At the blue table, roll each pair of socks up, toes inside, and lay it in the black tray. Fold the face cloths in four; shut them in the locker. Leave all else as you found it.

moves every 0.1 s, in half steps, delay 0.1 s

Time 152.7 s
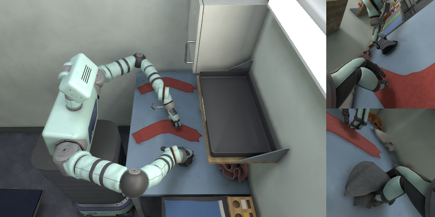C550 R523763380500600500582500557015t513524604i517551605m503553605e470675317 L510756430508599488441515579009t513471604i518450605m503450605e456706516

hold
Rt504532483i499478489m501489495
R496498498t504531485
Rt504529486i499479490
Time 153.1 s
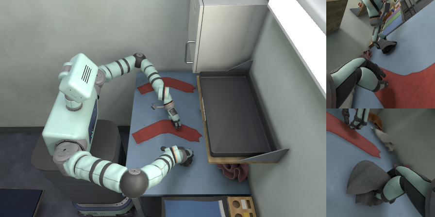C550 R523763380500600500582500557009t513527603i518548605m505551604e470675317 L510756430508599488441515579009t513471604i518450605m503450605e456706516

R494498498t503527489i498481492m499490496
Rt503524491i499483493m499491497
Rt502521492i499484494m500492497
R496498500t502519493i496487495m501492497
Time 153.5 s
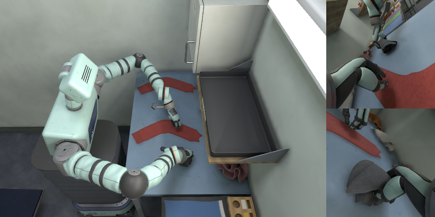C550 R522763380500600500582500557010t513526604i521548605m503551605e469676316 L510756430508599488441515579009t513471604i518450605m503450605e456706516

R494498498t501516496i493491497m501493498
Rt501513497i496491497m500494498
Rt501511497i498491497
R496498498t501510497i499492497m500495498
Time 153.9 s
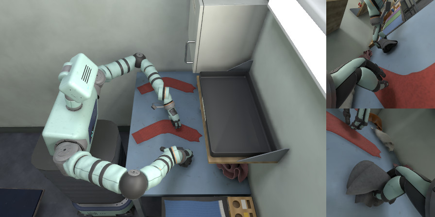C550 R522763380500600500582500557012t512525605i518549606m504551606e469675316 L510756430508599488441515579009t513471604i518450605m503450605e456706516

Rt501508498i499493498m500496498
R496498498t501507498i499494498
Rt502510498i499492498
R496498498t502512497i499491497m500495498
Rt502514496i500490496m500494498
R494498498
Rt502513497i500491497m500495498
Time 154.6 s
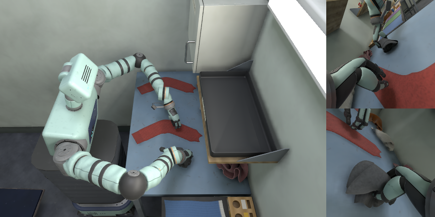C550 R521763379500600500582500557012t512525604i518548606m503551606e469675316 L510756430508599488441515579009t513471604i518450605m503450605e456706516

hold
R496498498t502513497
hold
R496498498t502511497i499492497
Rt501509498i499493498m501496499
R496498498t501508498
Ri499494498
R494498498t501507498m500496498
